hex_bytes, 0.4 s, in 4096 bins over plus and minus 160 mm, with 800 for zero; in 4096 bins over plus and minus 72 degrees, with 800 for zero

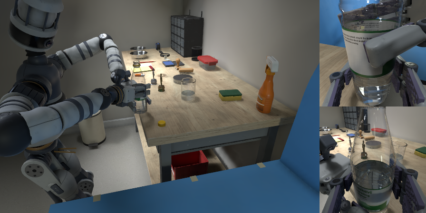R -92 324 804, 45 21 87, 89 0 -46, 59. L -90 383 789, 53 21 -82, -84 0 -54, 59. Camera 1352, -1 45 89, 100 3 0

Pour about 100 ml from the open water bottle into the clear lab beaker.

8008008008008008009567FE7FE7FC800800800960
